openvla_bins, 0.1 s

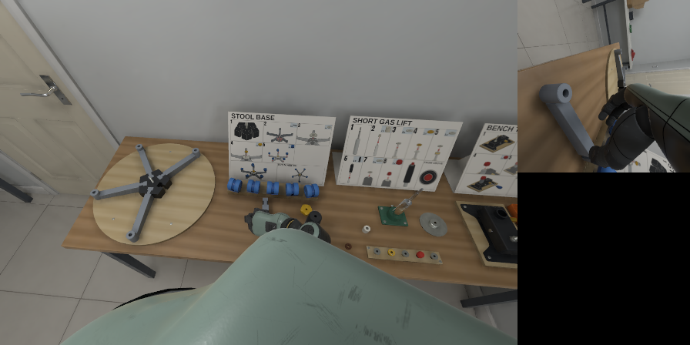R 22 168 845, -1 -12 99, -100 1 -1, 51, tips 19 21 148, 30 91 150, 8 91 150, -13 48 80. Base. Head -61 54. Camera 1625, 0 -58 -81

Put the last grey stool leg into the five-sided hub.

129 128 128 128 128 128 113 128 128 128 128 128 128 128 128 128 128 128 128 128 128 128 128 128
